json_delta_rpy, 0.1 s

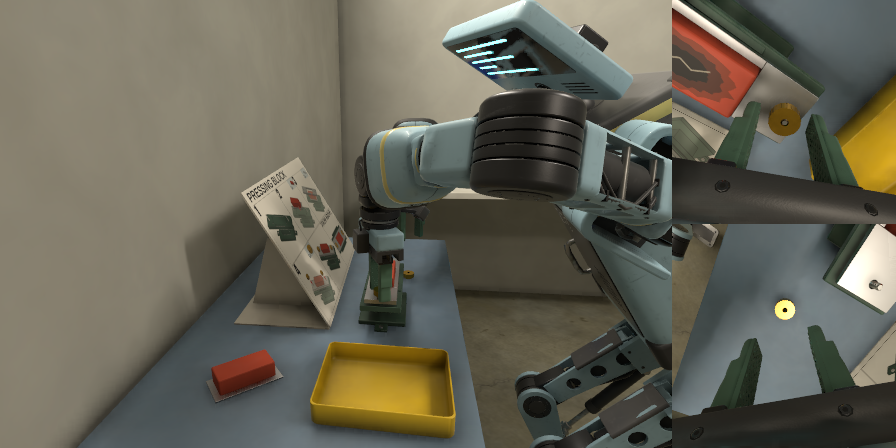R 444 -16 913, 0 0 -100, 71 71 0, 42. L 481 229 888, 0 0 -100, -43 90 0, 42. Base. Camera 387 916 1229, 23 -93 -30, -97 -23 -3

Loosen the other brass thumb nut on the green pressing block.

{"left": {"position": {"x": -0.3, "y": -0.3, "z": -0.1}, "rotation": {"roll": -0.2, "pitch": -0.2, "yaw": 10.7}, "grip": 0.11}}
